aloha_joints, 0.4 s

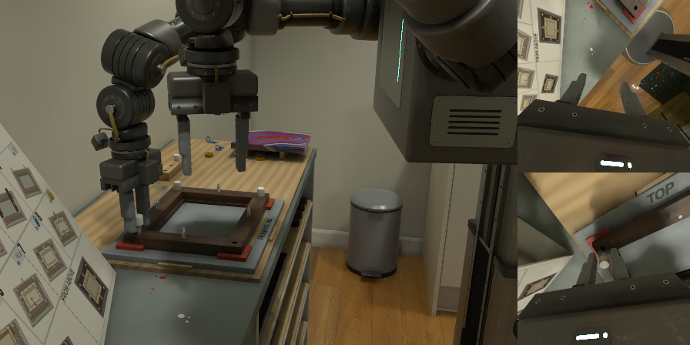R joints 93 -15 -114 56 -70 18 6, 560 52 66, -3 1 -100, -39 -92 0, 26. L joints 132 33 -123 134 -61 19 112, 399 235 236, 0 0 -100, -96 -28 0, 62. Torso joints 802. Base. Camera 300 968 472, 5 -95 -32, -100 -5 1
[2.303, 0.581, -2.152, 2.343, -1.056, 0.337, 1.951, 0.56, 1.627, -0.254, -1.995, 0.970, -1.226, 0.320, 0.097, 0.24, 0.802, 0.000, 0.000, 0.000]

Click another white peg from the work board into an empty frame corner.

[2.303, 0.581, -2.152, 2.343, -1.056, 0.337, 1.951, 0.56, 1.636, -0.250, -1.987, 0.982, -1.232, 0.320, 0.102, 0.24, 0.802, 0.000, 0.000, 0.000]
